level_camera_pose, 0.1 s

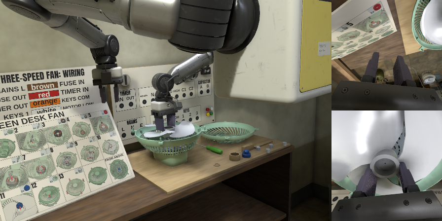R -18 282 1068, 0 100 0, -74 0 -67, 47. L -198 139 934, 0 100 1, 100 0 8, 32. Base. Camera 431, -1 20 98, 100 6 0
R495570517500600500426500433047 L450535484500600501600500508032 B500500500

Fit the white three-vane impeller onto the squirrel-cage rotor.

R495571517500600500425500433042 L451535484500600501600500508032
